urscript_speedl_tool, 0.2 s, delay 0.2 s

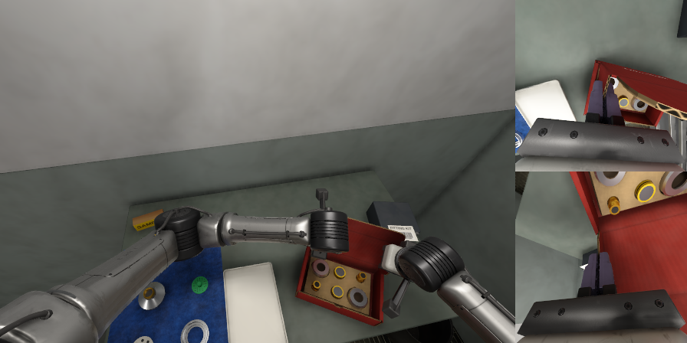R 333 601 215, 14 94 32, -91 0 41, 2. L 156 601 280, 10 94 34, 96 0 -27, 2. Base. Camera 767, 0 76 65, 100 0 0

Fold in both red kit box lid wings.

speedl(in_tool([-0.001, -0.022, 0.000, -0.17, -0.01, -0.52]), a=5) # right
rq_move(173) # right
speedl(in_tool([0.002, -0.020, 0.001, -0.21, 0.00, 0.56]), a=5) # left
rq_move(173) # left
set_base([0.000, 0.000, 0.00])
